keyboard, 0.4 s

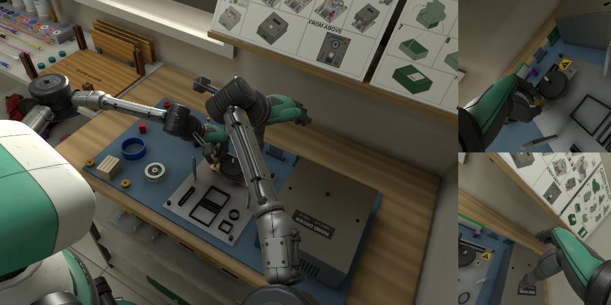R 121 517 515, 24 97 6, 67 -21 71, 96, tips 15 -12 123, 21 106 124, 4 106 125, -13 107 122, -28 104 102. L -12 747 640, 0 100 -1, -78 0 -63, 7, tips 15 -34 124, 25 -57 125, 5 -55 125, -10 -43 56, -22 -42 51. Base. Camera 811, 3 75 66, 100 -4 0

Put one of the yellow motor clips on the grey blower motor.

L> a1 f4 k1 l3 x7
